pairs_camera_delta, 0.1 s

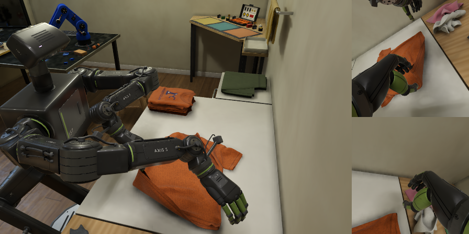R 166 272 756, 24 86 45, 66 19 -72, 43, tips 15 18 124, 21 76 125, 4 76 125, -13 76 122, -27 78 109. L -148 174 906, -4 88 46, -99 -9 7, 43, tips 15 -18 124, 21 -76 125, 4 -76 125, -13 -76 122, -28 -78 109. Base. Camera 776, -2 -83 -56

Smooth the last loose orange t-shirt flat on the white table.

R: position x=+0 y=+1 z=-4 rotation rx=-3.1 ry=-6.3 rz=-3.0 grip=+1 thumb thumb_x=+0 thumb_y=+0 thumb_z=+0 index index_x=+0 index_y=+0 index_z=+0 middle middle_x=+0 middle_y=+0 middle_z=+0 ring ring_x=+0 ring_y=+0 ring_z=+0 little little_x=+0 little_y=+0 little_z=+0 | L: position x=+10 y=-9 z=+8 rotation rx=+4.1 ry=+0.6 rz=+1.7 grip=+1 thumb thumb_x=+0 thumb_y=-1 thumb_z=+0 index index_x=+0 index_y=+0 index_z=+0 middle middle_x=+0 middle_y=+0 middle_z=+0 ring ring_x=+0 ring_y=+1 ring_z=+0 little little_x=+0 little_y=+0 little_z=+0 | base forward=+0 left=+0 turn_left=+0.0
